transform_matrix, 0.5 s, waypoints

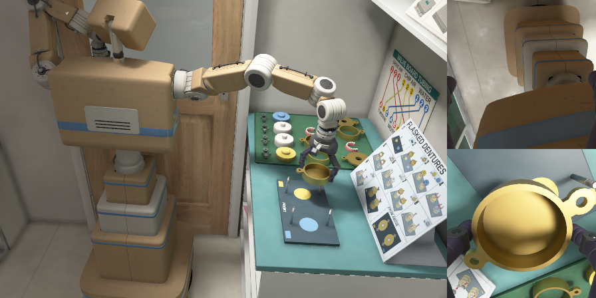R -229 -724 125, 0 0 -100, 54 84 0, 86, tips 0 -51 146, 0 51 147. L 184 129 172, 0 0 -100, 0 -100 0, 126, tips 0 75 146, 0 -74 147. Base. Camera -1242 -451 895, 82 4 -57, 7 -100 4
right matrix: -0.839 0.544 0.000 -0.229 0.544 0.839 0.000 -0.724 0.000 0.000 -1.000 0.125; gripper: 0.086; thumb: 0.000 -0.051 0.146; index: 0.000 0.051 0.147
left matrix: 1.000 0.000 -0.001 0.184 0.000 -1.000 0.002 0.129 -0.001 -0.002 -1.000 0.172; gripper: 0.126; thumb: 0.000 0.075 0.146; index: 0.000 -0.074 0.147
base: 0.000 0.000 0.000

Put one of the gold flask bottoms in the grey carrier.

right matrix: -0.839 0.544 0.000 -0.229 0.544 0.839 -0.001 -0.725 0.000 -0.001 -1.000 0.125; gripper: 0.071; thumb: 0.000 -0.033 0.145; index: 0.000 0.027 0.145
left matrix: 1.000 0.000 -0.002 0.184 0.000 -1.000 0.001 0.129 -0.002 -0.001 -1.000 0.172
base: 0.004 0.012 0.000
